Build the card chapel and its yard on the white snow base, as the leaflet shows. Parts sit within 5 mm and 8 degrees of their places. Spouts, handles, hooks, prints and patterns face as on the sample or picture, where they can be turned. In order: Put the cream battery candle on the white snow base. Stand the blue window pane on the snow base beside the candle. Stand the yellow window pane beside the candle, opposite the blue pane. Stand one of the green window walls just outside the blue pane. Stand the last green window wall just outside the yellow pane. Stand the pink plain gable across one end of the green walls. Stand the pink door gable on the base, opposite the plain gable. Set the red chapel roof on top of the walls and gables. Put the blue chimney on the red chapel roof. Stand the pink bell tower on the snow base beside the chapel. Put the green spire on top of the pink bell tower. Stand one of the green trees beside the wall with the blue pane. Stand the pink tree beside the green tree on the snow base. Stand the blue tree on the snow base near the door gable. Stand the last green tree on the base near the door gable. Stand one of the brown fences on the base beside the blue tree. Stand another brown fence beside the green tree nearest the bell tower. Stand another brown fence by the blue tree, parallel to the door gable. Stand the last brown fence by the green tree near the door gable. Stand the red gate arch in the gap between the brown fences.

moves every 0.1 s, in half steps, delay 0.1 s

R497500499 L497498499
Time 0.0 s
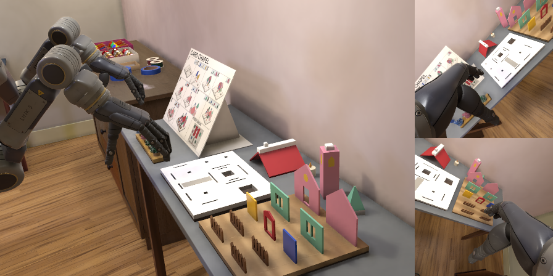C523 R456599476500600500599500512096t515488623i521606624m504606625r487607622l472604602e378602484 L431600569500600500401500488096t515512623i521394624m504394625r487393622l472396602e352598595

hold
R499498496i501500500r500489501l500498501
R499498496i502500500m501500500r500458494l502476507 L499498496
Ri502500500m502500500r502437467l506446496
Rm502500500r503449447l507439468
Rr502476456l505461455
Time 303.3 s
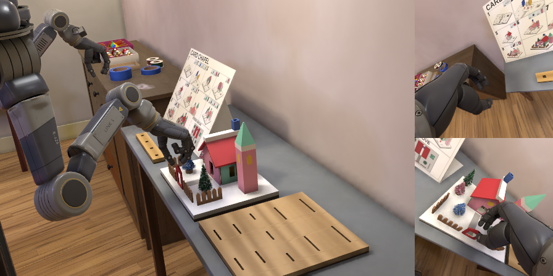C523 R468634545502600502593497537014t515532625i523562625m506561625r490539565l479539559e416615466 L393602673500600500431500428028t515475624i524432625m506432625r490460566l479461559e322601628

R453450441r500501501e476490458
R443456427e465484440
R439460426e469474433
R444464433e471468432
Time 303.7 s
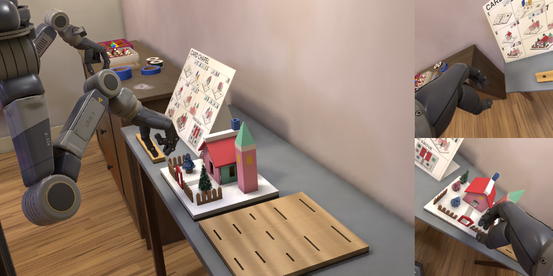C523 R458623533503600502593497537014t515532625i523562625m506561625r490540566l478539559e413612459 L393602672500600500431500428028t515475624i524432625m506432625r490460566l479461559e322601628

R453470443e472468440
R466480459e479476459
R478490476
R490496489
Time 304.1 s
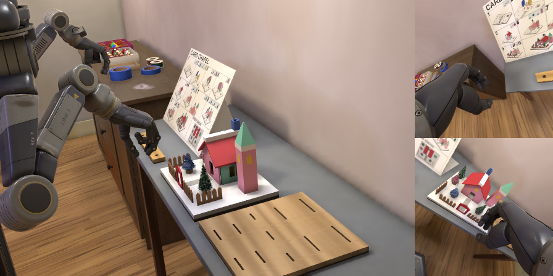C523 R449617522503600502593497537014t515532625i523562625m506561625r490540566l478539559e407606446 L393602672500600500431500428028t515475624i524432625m506432625r490460566l479461559e322601628

hold
hold
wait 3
R498500501
hold
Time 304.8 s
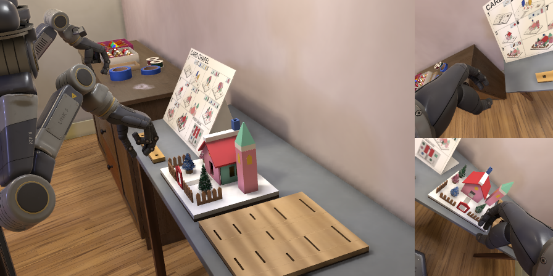C523 R448617522502600502593497537014t515532625i523562625m506561625r490540566l478539559e406605444 L393602672500600500431500428028t515475624i524432625m506432625r490460566l479461559e322601628

hold
hold
hold
hold
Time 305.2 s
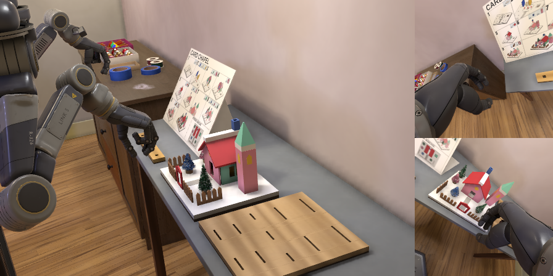C523 R448617522502600502593497537014t515532625i523562625m506561625r490540566l478539559e406605445 L393602672500600500431500428028t515475624i524432625m506432625r490460566l479461559e322601628

hold
hold
hold
hold
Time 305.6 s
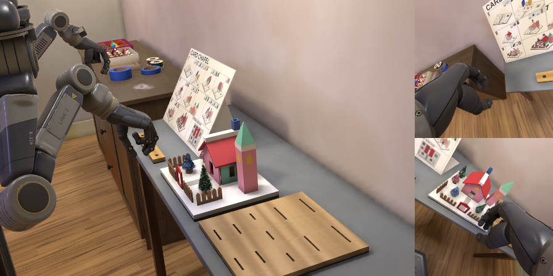C523 R448617522502600502593497537014t515532625i523562625m506561625r490540566l478539559e406605445 L393602672500600500431500428028t515475624i524432625m506432625r490460566l479461559e322601628

done
